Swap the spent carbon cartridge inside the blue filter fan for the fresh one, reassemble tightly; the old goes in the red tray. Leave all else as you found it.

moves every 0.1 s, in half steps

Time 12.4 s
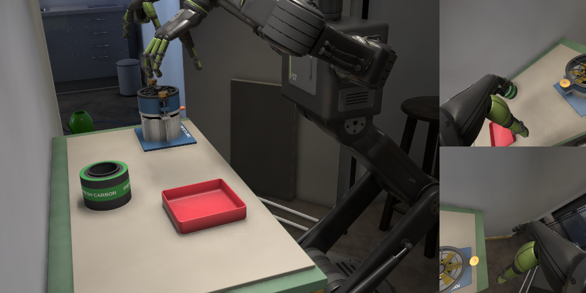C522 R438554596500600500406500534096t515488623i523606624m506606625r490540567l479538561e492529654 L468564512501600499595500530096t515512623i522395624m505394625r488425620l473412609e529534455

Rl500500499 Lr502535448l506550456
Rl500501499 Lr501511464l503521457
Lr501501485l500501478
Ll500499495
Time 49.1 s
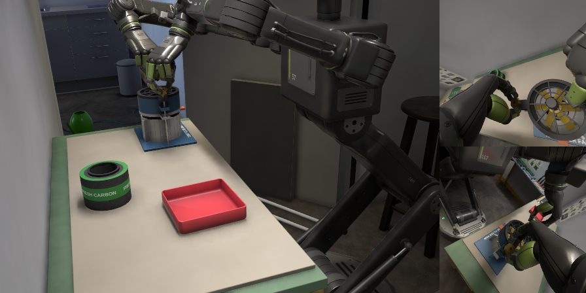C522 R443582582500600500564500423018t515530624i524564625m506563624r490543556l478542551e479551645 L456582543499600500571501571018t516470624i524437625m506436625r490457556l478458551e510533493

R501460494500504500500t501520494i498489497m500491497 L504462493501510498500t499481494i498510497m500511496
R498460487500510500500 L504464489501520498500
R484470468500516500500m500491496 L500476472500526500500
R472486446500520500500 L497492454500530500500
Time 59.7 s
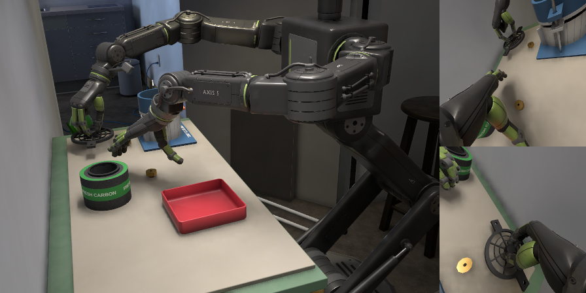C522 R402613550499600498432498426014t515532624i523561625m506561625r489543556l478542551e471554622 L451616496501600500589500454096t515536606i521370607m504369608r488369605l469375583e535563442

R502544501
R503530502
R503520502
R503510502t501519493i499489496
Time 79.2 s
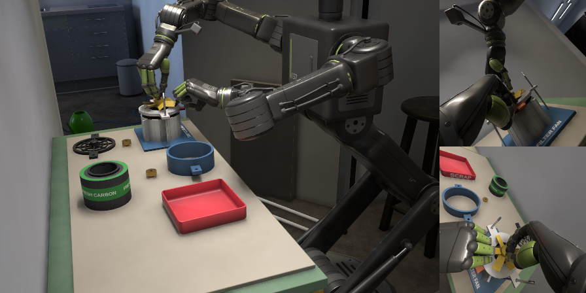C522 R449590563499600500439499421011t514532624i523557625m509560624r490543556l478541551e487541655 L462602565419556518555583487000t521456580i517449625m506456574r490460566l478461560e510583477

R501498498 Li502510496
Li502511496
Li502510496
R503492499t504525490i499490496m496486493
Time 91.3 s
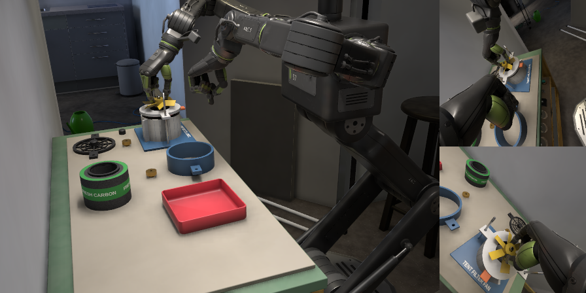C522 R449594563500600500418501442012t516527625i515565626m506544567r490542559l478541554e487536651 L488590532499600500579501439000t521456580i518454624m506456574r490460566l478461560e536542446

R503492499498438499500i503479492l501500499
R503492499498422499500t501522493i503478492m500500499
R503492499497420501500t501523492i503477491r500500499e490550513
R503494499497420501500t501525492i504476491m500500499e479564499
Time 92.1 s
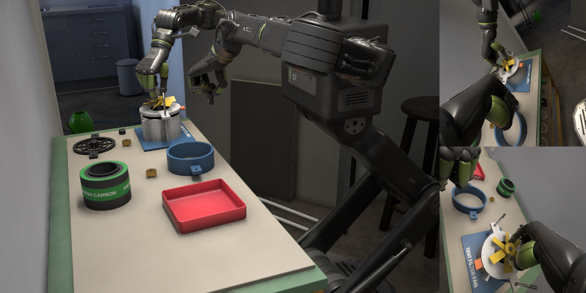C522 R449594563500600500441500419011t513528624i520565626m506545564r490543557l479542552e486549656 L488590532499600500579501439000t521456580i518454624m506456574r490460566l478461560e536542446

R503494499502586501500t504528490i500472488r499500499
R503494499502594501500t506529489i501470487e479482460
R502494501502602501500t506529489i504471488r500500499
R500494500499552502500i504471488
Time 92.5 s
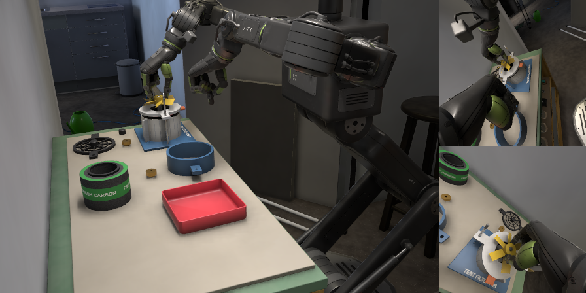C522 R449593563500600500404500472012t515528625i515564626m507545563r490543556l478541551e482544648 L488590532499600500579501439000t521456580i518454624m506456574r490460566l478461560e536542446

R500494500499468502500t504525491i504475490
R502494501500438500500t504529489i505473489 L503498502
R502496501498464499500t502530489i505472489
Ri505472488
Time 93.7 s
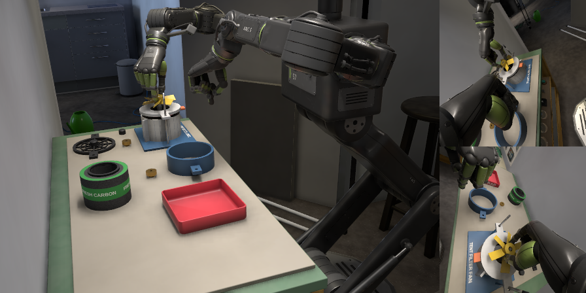C522 R449593563501600500472500404012t517527625i517564626m507545562r490543556l478541551e484553655 L488591532499600500579501439000t521456580i518454624m506456574r490460566l478461560e536542446

R503492499501534503500t504528490i503473489
R504492500502578501500t503530489i504472488
R504492500502590501500i505472489
R503492499501592503500m500500501
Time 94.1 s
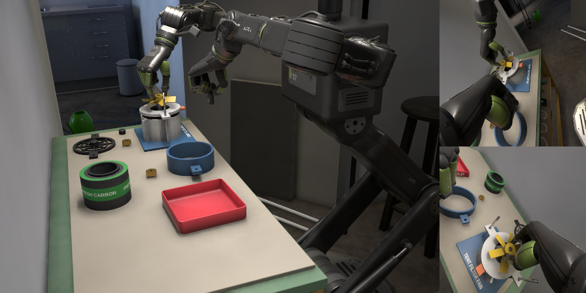C522 R449592563501600500427501432012t518528625i517564626m507545562r490543556l478541551e484551655 L488590532499600500579501439000t521456580i518454624m506456574r490460566l478461560e536542446

R502492501501598503500i505472488
R503492499502606501500
R504492498502608501500
R504492498503600502500
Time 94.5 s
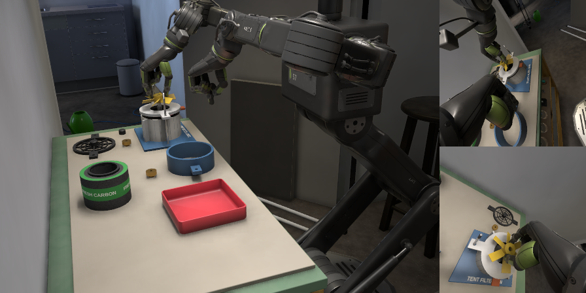C522 R449592563501600499400501501012t516528625i518564626m507545563r490543556l478541551e479544643 L488590532499600500579501439000t521456580i518454624m506456574r490460566l478461560e536542446

R503492499503528502500
R501492498502446501500
R502492501498402499500
R502490501497392501500t506530489
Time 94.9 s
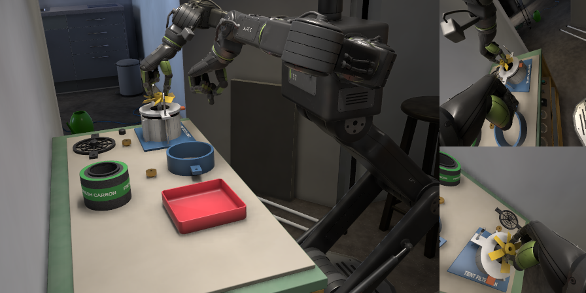C522 R449591563501600500406501465012t517528625i518564626m507545563r490543556l478541551e480547646 L488590532499600500579501439000t521456580i518454624m506456574r490460566l478461560e536542446

R501492498497396501500
R502492497497402501500
R503492495498404499500
R503492495499406502500
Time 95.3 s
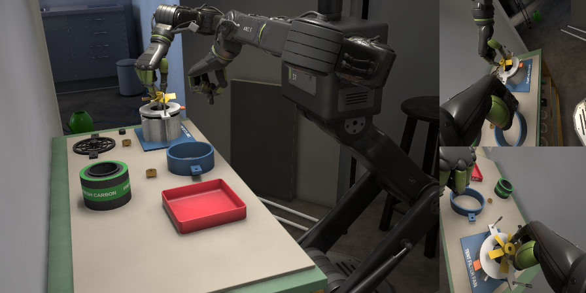C522 R448590563501600500453501412012t519528625i518564626m507545563r490543556l478541551e484554655 L488590532499600500579501439000t521456580i518454624m506456574r490460566l478461560e536542446

R503492495499434502500
R504492498499504502500e498508499
R504492500500566500500e504494505
R504492500502592501500e500478496
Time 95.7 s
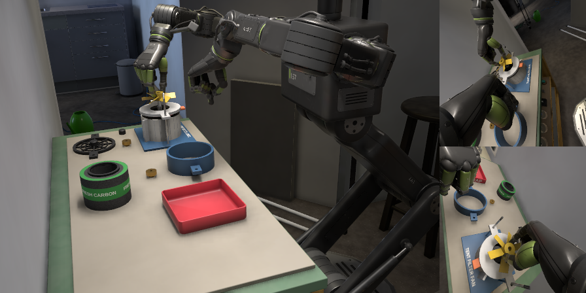C522 R448590563501600500443500418012t519528625i518564626m507545563r490543556l478541551e484556655 L488591532499600500579501439000t521456580i518454624m506456574r490460566l478461560e536542446

R505492499502596501500e492470479
R505492499502600501500e482466459 Le502494501
R503492499501606503500e475462441
R503492499502610504500e471454420
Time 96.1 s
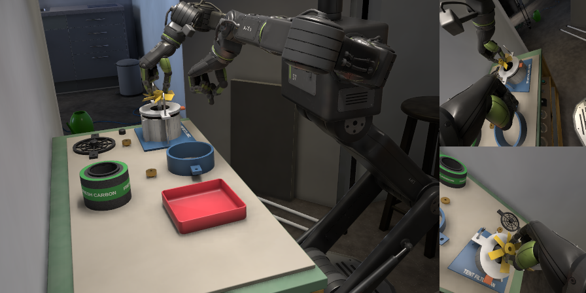C522 R449589563501600499402501478012t518528625i518564626m507545563r490543556l478541551e480550648 L488590532500600500579501439000t521456580i518454624m506456574r490460566l478461560e536541446

R504490498502608504500e472454409
R504490498502548504500e489474459
R501492498501462503500e508516533
R500492500499408502500
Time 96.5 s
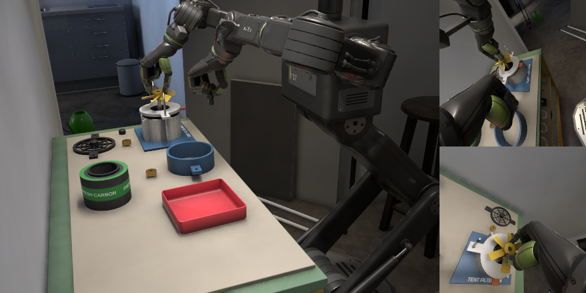C522 R449589563501600500401501488012t518528625i518564626m507545563r490543556l478541551e478546641 L488591532500600501579501439000t521456580i518454624m506456574r490460566l478461560e536542446

R502492501497392501500
R500492500500396500500t503526491i502474490
R501494498499402502500t503529489i502471488
R502494497499440502500i502471487
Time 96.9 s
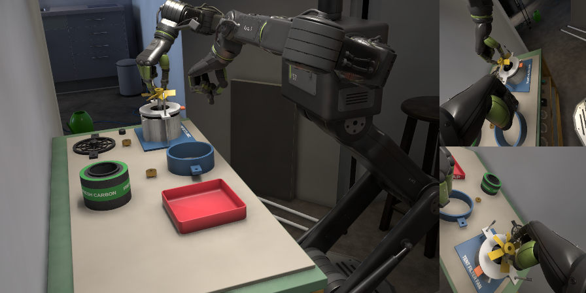C522 R449588563500600500434500425012t519528625i519565626m507545563r490543556l478541551e483554654 L488590532499600500579501439000t521456580i518454624m506456574r490460566l478461560e536541446

R503498499500516500500e501486498
R503496499500562500500i503472488
R502496501501548503500t501528490i505474490
Rt501529489i505472488
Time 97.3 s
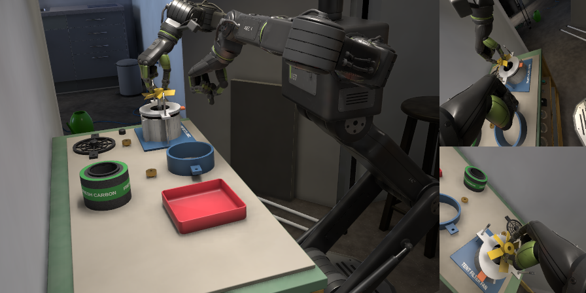C522 R449587563500600500416500446012t519528625i522564626m507545563r490543556l478541551e482551652 L488590532499600500579501439000t521456580i518454624m506456574r490460566l478461560e536541446

R502498501t501524492i499475490
R502498501500500500500t502516495i497483494m500500499r500501499l500501499
Rt500514496i500486496
R503494499
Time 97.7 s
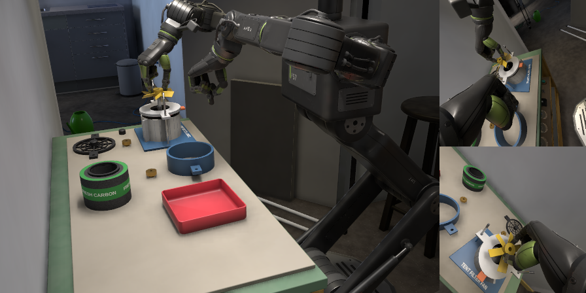C522 R449587563500600500416500446013t520527625i515565626m507545562r490544555l478542550e482551652 L488591532499600500579501439000t521456580i518454624m506456574r490460566l478461560e536541446

R503486499
R503478499
R503478499
R503482499
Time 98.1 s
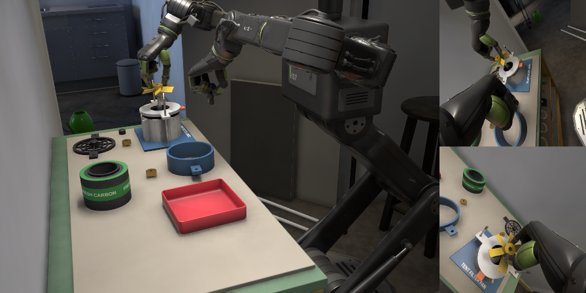C522 R449584563500600500416500446013t520527625i515565626m507545562r490544555l478542550e482549651 L488590532499600500579501439000t521456580i518454624m506456574r490460566l478461560e536541446

R503488499
Rt498514496m500500501
hold
hold
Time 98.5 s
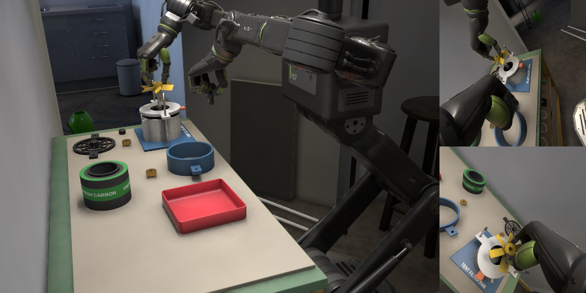C522 R449583563500600500416500446013t518527625i515565626m507545563r490544555l478542550e482549651 L488590532499600500579501439000t521456580i518454624m506456574r490460566l478461560e536541446

Lt500500501i499497501
Lt498500511i498480504m500498507r500500502
Lt496516534i498451502m499483528r499498517l500501509
Lt496545540i501429488m498446539r497468545l498490533
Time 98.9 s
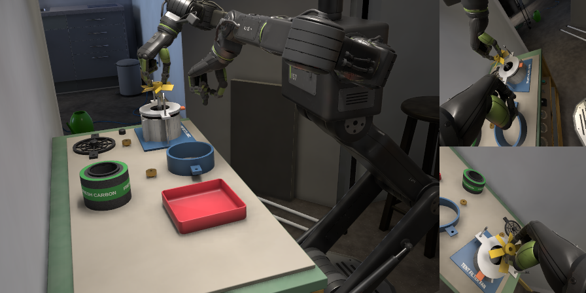C522 R449583563500600500416500446013t518527625i515565626m507545563r490544555l478542550e482549651 L488590532499600500579501439014t518463606i515421629m505447596r489459579l478463567e536541446

Lt496572517i501437479m498425525r498429542l494452543
Lt497563493i504465481m499433502r499415515l491417514
Lt497536485i504486489m500464492r500443492l492428488
Rt498514496i502485495 Lt499513489l497464478
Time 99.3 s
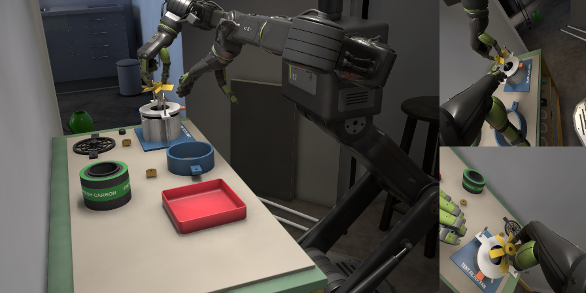C522 R449583563500600500416500446013t518527625i515565626m507545563r490544555l478542550e482549651 L488590532499600500579501439096t514534610i520371608m504371609r487373607l468380590e536541446

Lr500493496l500490489
R501492498 Lr500497498
R499478495500498500500
R495462485500496500500
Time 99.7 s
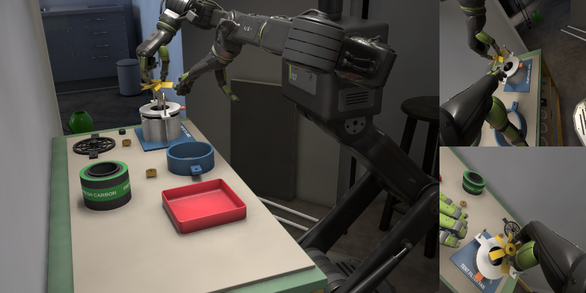C522 R448580562500600500416500445013t516527624i515565625m507545563r490544555l478542550e482548650 L488590532499600500579501439096t515536606i521370607m504370608r487369604l469376585e536541446

R486456464500494500500
R477460440500492500500
R470476422502492501500
R464492411501492503500
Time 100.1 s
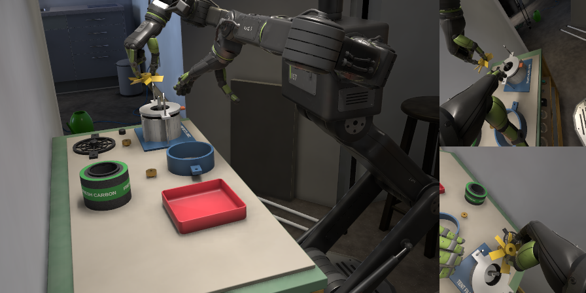C522 R442574549500600501419501441013t516527624i515565625m507545563r490544555l478542550e478544639 L488590532499600500579501439096t515536606i521370607m504370608r487369604l469376585e536541446

R463504409499492502500t502517496i503483495e476494414
R463514409499492502500t501520495i503481494
R465524417499492502500t502523493i504478492
R469538423499492502500t502525492i504475491
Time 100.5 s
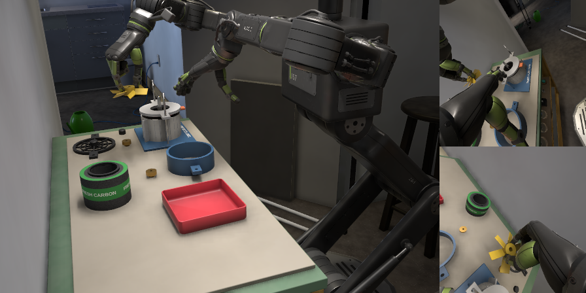C522 R434578530500600501423500436012t516527625i515565626m507545563r490544555l478542550e473545620 L488590532499600500579501439096t515536606i521370607m504370608r487369604l469376585e536541446

R472552433499492502500t502528490i505472488
R478566443499492502500t502529489i505471487
R482578457499492502500e493540461
R487586467499492502500t503529489e494544471
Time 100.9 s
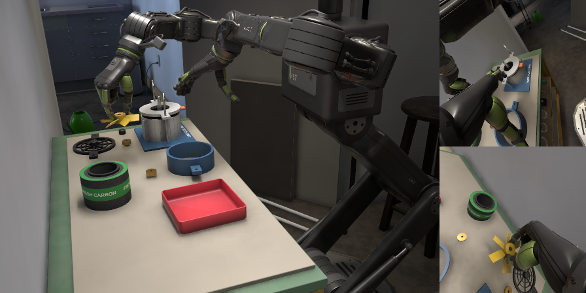C522 R429593518500600501427500431012t514528624i519564626m507545563r490544555l478542550e471552608 L488590532499600500579501439096t515536606i521370607m504370608r487369604l469376585e536541446

R493592477499490502500e496546484
R496592486499492502500t506528490i501472488
R499580495497494501500t506527490
R501564498497494501500t505523493i502477491
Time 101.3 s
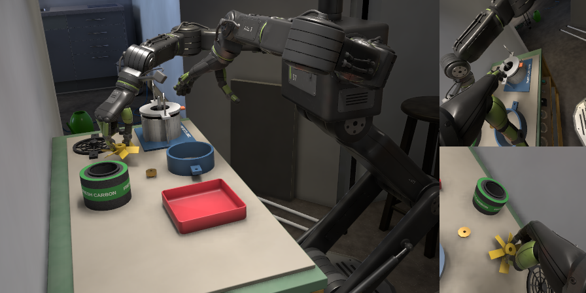C522 R428612515499600500431500427012t517527625i515564625m507545563r490544555l478542550e470562605 L488590532499600501579501439096t515536606i521370607m504370608r487369604l469376585e536542446

R502548501t501515496i502486496m500500499
R502536504t500514496
R503522502
R502512501
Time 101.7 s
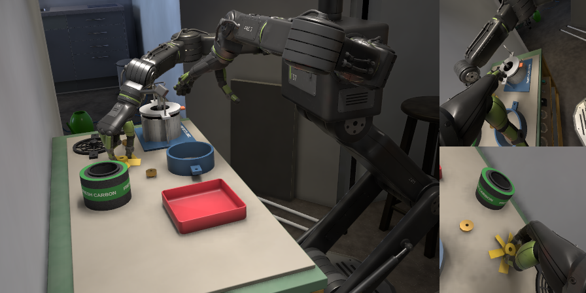C522 R428619515499600500432499427013t518527625i515564626m507545562r490544555l478542550e470567606 L488590532499600500579501439096t515536606i521370607m504370608r487369604l469376585e536541446

R502506501t499515496m500500501
Rt500519495i503483494
Rt500521494i503480493
Rt501524492i504477491
Rt500517496i502484495
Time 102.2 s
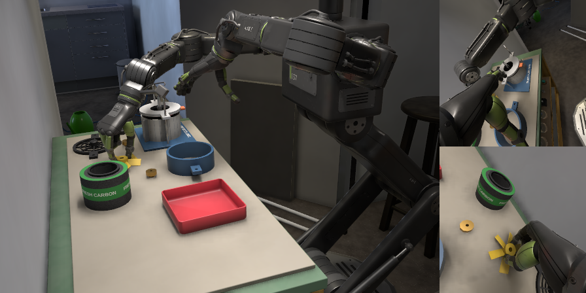C522 R428619515499600500432499427013t517527625i515564625m507545563r490544555l478542550e470567605 L488590532499600500579501439096t515536606i521370607m504370608r487369604l469376585e536542446

R501504503t500504499i500497499
Rt500498500i500502500
Rt500496500i500504500
Rt499494500i500507500m500500501r500499501l500499501
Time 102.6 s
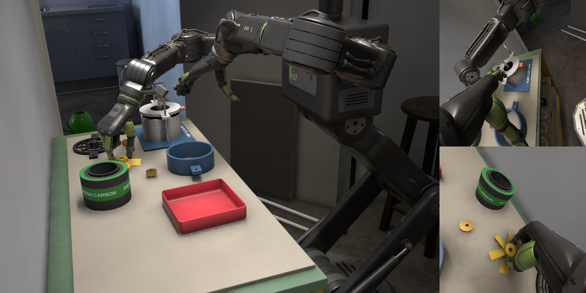C522 R428619515499600500432499427017t518524624i515567625m507545563r490544555l478542550e470567605 L488591532499600501579501439096t515536606i521370607m504370608r487369604l469376585e536542446

Rt498489500i500512500m500499505r500498504l500500503
Rt497489500i500512500m500500506l500499503
Rt497491500i500505500m500500506r500498506l501498505
R502496501500500500500t498499500m499500505r500499504l501499503
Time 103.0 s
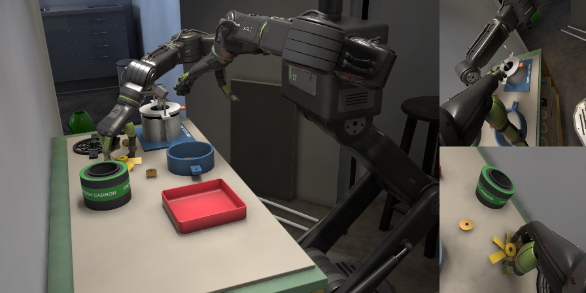C522 R428620515499600500432499427034t515512625i515578625m507545570r490541561l478540555e470567605 L488591532499600501579501439096t515536606i521370607m504370608r487369604l469376585e536542446

Rt500503500i500498500m499499505r500500504l501498504
Rt500504500r500500502
Rr500500502l501499503
R502492501r500500502l500500502
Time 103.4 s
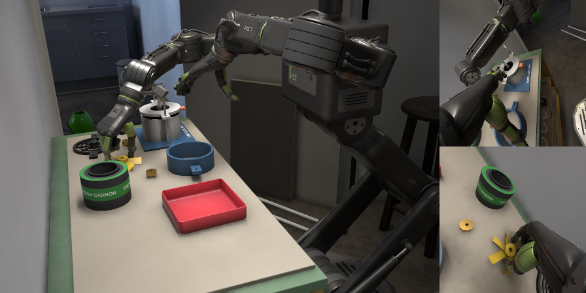C522 R428620515499600500432500427029t515516625i515577625m506543574r490541565l479539559e470567605 L488590532499600500579501439096t515536606i521370607m504370608r487369604l469376585e536541446

R502480501t500501500r500500502
R502466504500498500500
R504448509500494500500
R505434519500486500500e499468518
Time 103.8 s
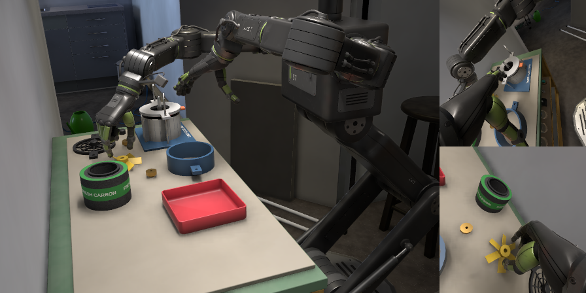C522 R428611516499600500435499424028t515517625i515577625m506543574r490541566l478539560e470564606 L488590532499600501579501439096t515536606i521370607m504370608r487369604l469376585e536542446

R511428541500476500500e499468541
R516428563500470500500e502474567
R521436578498468499500
R522440585498468499500
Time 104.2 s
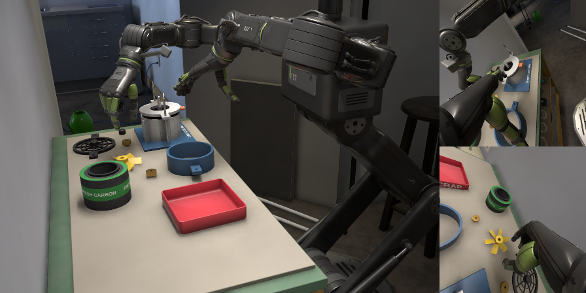C522 R432597530499600499452499412028t515517625i515577625m506543574r490541566l478539560e471559619 L488591532499600501579501439096t515536606i521370607m504370608r487369604l469376585e536542446

R523446588500466500500
R525450591501466498500 L500494500t500495505i501505504m500505504r500505505l502505505
R525454591501466498500 L498476503500496500500
R527456592501466498500 L490460513500492500500i500504504m500505504r500505505
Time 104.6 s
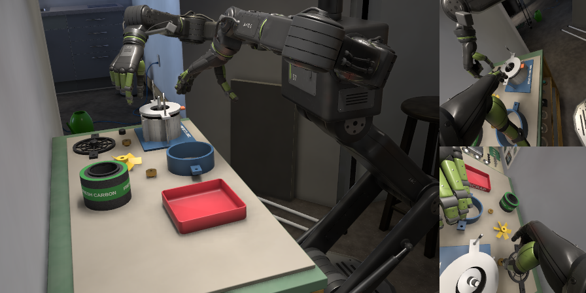C522 R436587549499600499475499403028t515517625i515577625m506543574r490541566l478539560e474558636 L487587532499600501580501440096t515532610i521375610m504374612r487373609l472382592e536541446

R526458594501466498500e525496564 L472454528500488500500t500498502i500503503m500503503r500504503
R526460594499466497500e527494560 L451460543498484499500t500498502
R525462596499466497500 L436474557498482499500t500499500i500501501
R525464596501466498500 L426492566500480500500t500501499i500501501
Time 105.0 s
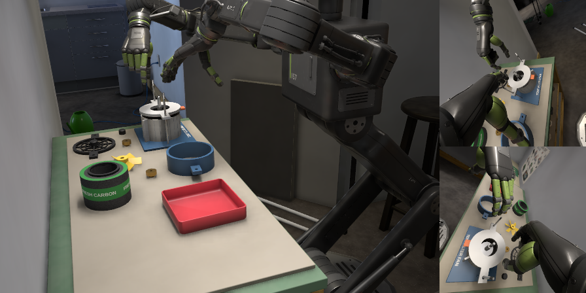C522 R442579569499600499500499400028t515517625i515577625m506544574r490541566l478539560e480557649 L476581542500600500587500450096t515530612i521377613m504377614r487376611l472383593e528534457

R525464596500466500500 L424504566501478503500t500499501i500501501m500501501
R527468592500468500500 L425512565499478502500t500492505i500505502m500503501e446494587
R527474588501470498500 L426522563499480502500t500501500i500501500m501500500e451500592
R522484576501472498500 L429532560501480503500t500501499i500499499m500499499e455512587
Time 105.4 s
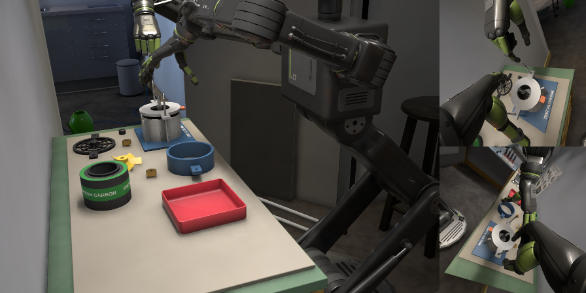C522 R447573589499600498523498403028t515517625i515577625m506543574r490541566l478539560e485558658 L459584557500600499593500464096t515528614i521380614m504378615r487376611l472383593e516533476

R515498553501480498500 L443546550502480501500e461522574
R510508529501488498500 L456554535502484501500
R506506510 L475550518501488503500
L491538507499492502500
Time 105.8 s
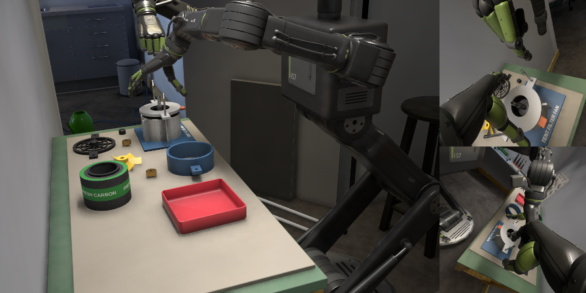C522 R448574595500600498531498405028t515517625i515577625m506544574r490541566l478539560e488559661 L450595564500600499597500475096t515529613i521378613m504377614r487376611l472383593e509538488

L500516500
L503504499500498500500
hold
hold
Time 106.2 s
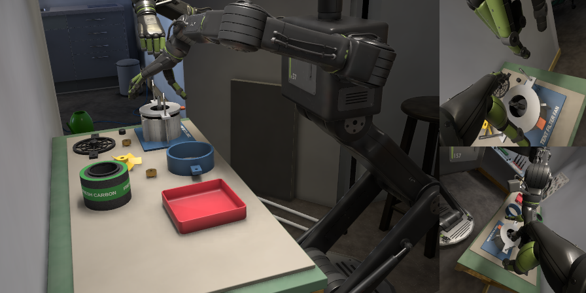C522 R448574595500600498531498405028t515517625i515577625m506544574r490541566l478539560e487559661 L450596564500600499597500476096t515529613i521378613m504377614r487376611l472383592e508539489

L502508497
L502520497
L502526497
L502528497501500503500t500497502i500503503m500505504r500505504l500506505
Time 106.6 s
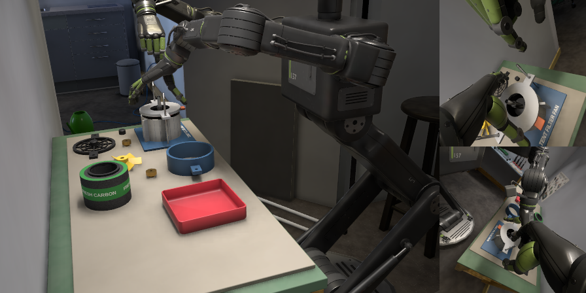C522 R448574594500600498531498405028t515517625i515577625m506544574r490541566l478539560e487559661 L450601564500600499597500476096t515529613i521378613m504377614r487377611l472383593e508541489

L501524498
L501516498i500504503m500505504r500506504l500505504
L503506499t500498502i500505504m500505504r500506504l500509506
Lt500497502i500505503m500505503r500506504
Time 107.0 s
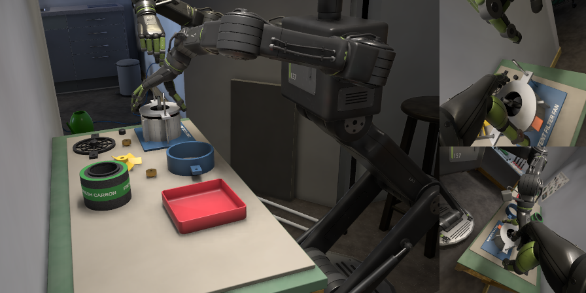C522 R448574595500600498531498405028t515517625i515577625m506544574r490541566l478539560e487559661 L450604563499600499597501476096t515525616i521383618m504384620r487385617l472396602e507543489

Lt500496502i500506503m500506503r500506503
Lt500495502i500506503m500506503r500506503l500504502
Lt500496503m500505503r500505503l500504502
Lt500496502i500501501m500502501r500504502
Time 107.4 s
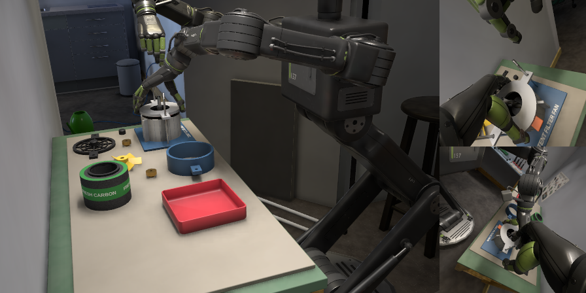C522 R448574595500600498531498405028t515517625i515577625m506544574r490541566l478539560e487559661 L450604563499600499597501476096t515520619i521389621m504389623r488392621l472402605e507543489

Lt500498501m500501500l500494497
Lt500491502i500504501m500503500
Lt500484504i500510503m500506501
L503498499t500482504i500511503m500507501
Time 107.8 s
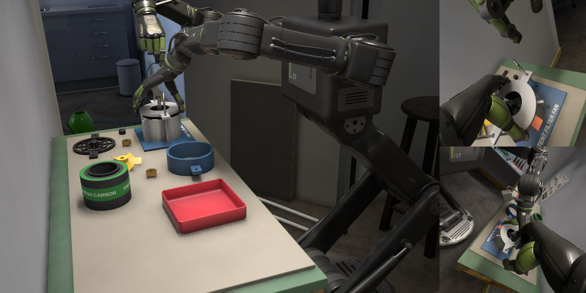C522 R448574594500600498531498405028t515517625i515577625m506544574r490541566l478539560e487559661 L450604563499600499597501476096t515516620i521388620m504389623r487393621l472396602e507543489

L503488499t500485504m500508502r500503501e501492505
L503478499i500512504m500509502r500504501e503484506
L502464501
L503452499500500500500
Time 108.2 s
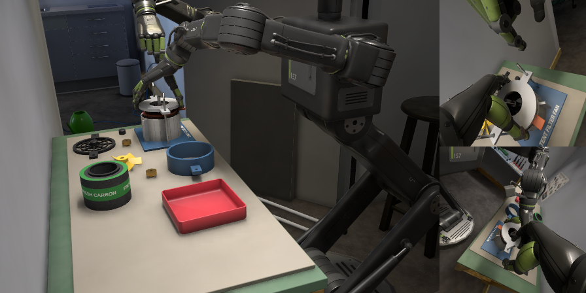C522 R448574594500600498531498405028t515517625i515577625m506543574r490541566l478539560e487559661 L450599563499600499597501476096t515516621i521388620m503389623r487393621l472396602e508540489

L503444499
L503438499
L503436499
L503438499t498487502r501503501
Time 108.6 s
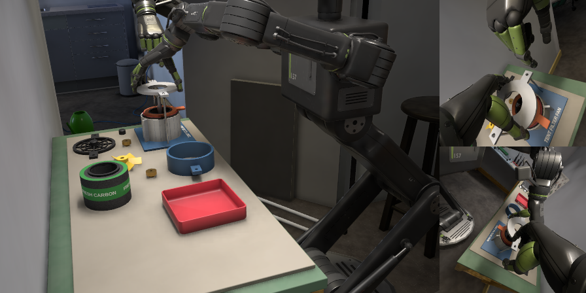C522 R448574594500600498531498405028t515517625i515577625m506544574r490541566l478539560e487559661 L450587563499600499597501476096t516516621i521388620m504388623r487393621l472396602e510535489

L501450498e509476508
L503462499
L504478498
Lt497489502i499514504m501510501r501505501
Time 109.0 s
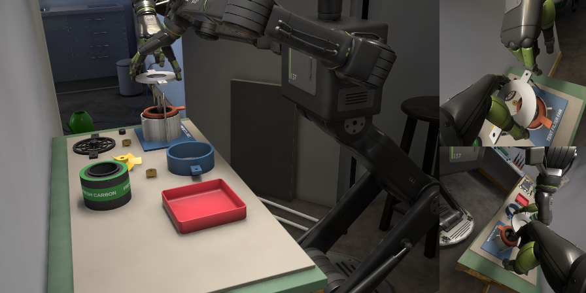C522 R448574595500600498531498405028t515517625i515577625m506544574r490541566l478539560e487559661 L450580563499600499597501476096t516515621i521388620m504388623r487392621l472396602e511532490

L502498497
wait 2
L503498499t497488502i500512504r500503501
R507502492t500505500i500495500 L499496490
R514512480 L492492474
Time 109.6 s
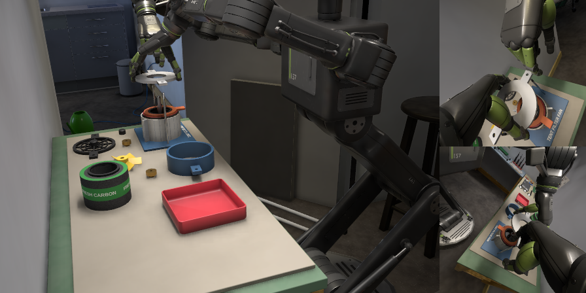C522 R448575594500600498531498405027t515518625i515576625m506543574r490541566l478539560e487559661 L450581563499600499597500476096t515516621i521388620m504389623r488393621l472396602e511532489

R524526463502500501500t500505500i500495500 L482490452
R533538448t500505499i500495499r500500499 L474488429
R540546436t500500499i500499500r500499500e496510495 L467490415t496489502i499514504m500510502r501505501
R545550431t501507499i501492499m500500499r500500499l501500499 L463494409500498500500
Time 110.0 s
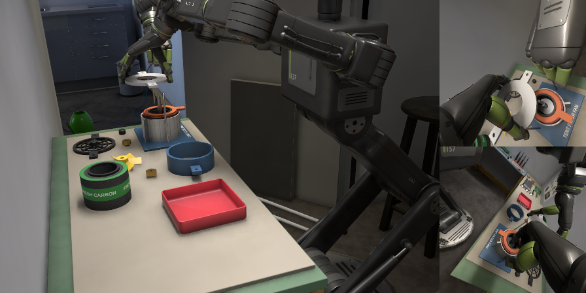C522 R454583584500600499531500405018t515524624i515571625m506543574r490540566l478539560e487561660 L444579549499600499597500476096t515516621i521388620m504388623r488393621l472396602e513534481

R544550433500500500500t500498500i500501500m500500501r500500501l501500500 L464504411e508518458
R541548438t500506499i500494499m500500499r500500499l500500499 L465512417e509518461
R533540448t499497501i499503501m500500501r500500501l500500501 L469522423
R524528463 L473532428t498490502r500503501
